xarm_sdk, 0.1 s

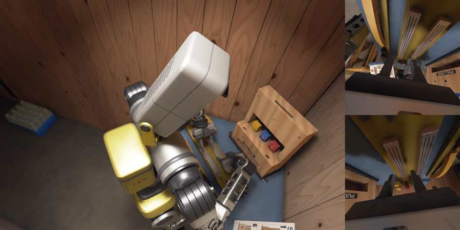R 375 -30 44, 3 64 -76, -100 5 1, 44. L 318 41 84, -3 -64 -77, 100 -5 0, 44. Base. Camera -68 -329 1018, 27 55 -79, 89 -45 -1
right.set_servo_cartesian([374.9, -30.2, 43.9, 179.4, 40.1, -93.2])
right.set_gripper_position(337)
left.set_servo_cartesian([318.4, 41.5, 84.4, 179.8, 40.0, 86.9])
left.set_gripper_position(336)
base.move(0.0, 0.0, 0.0)

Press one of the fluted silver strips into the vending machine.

right.set_servo_cartesian([374.8, -29.9, 43.6, 179.8, 40.0, -93.0])
base.move(-0.2, 0.0, 0.0)
